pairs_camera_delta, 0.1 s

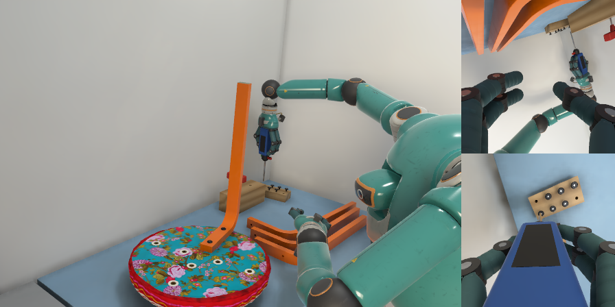R 135 -16 1681, -6 94 33, 66 29 -69, 36, tips 0 -25 145, 12 28 146, -12 28 146. L 225 183 1250, 15 -12 98, -88 -48 7, 34, tips 0 26 146, 12 -25 146, -12 -25 147. Base. Camera 663, 7 -95 -30

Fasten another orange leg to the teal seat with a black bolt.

R: position x=+0 y=-1 z=-1 grip=-15 thumb thumb_x=+0 thumb_y=+29 thumb_z=-13 index index_x=+0 index_y=-23 index_z=-7 middle middle_x=+0 middle_y=-24 middle_z=-8 | L: position x=+13 y=+13 z=+11 rotation rx=-14.3 ry=+2.2 rz=+2.0 grip=-1 thumb thumb_x=+0 thumb_y=+0 thumb_z=+0 index index_x=+0 index_y=+0 index_z=+0 middle middle_x=+0 middle_y=+0 middle_z=+0 | base forward=+0 left=+0 turn_left=+0.0
